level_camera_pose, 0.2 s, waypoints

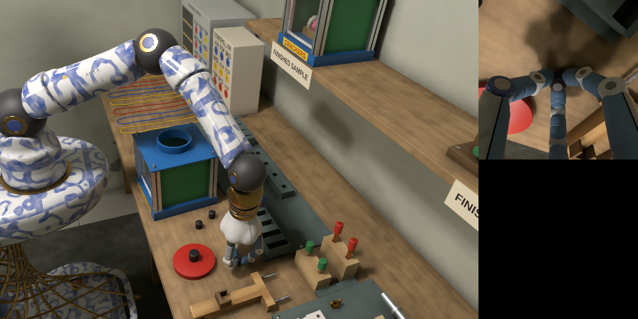R 50 723 607, 0 100 0, 47 0 -88, 11, tips 0 -14 146, 12 7 146, -12 7 146. Base. Camera 737, 4 59 81, 100 -7 0
R512681402500600500547500412011t500500500i500500500m500500500 B500500500

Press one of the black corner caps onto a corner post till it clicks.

R512681402500600500547500412000t500517491i480488487m520489487
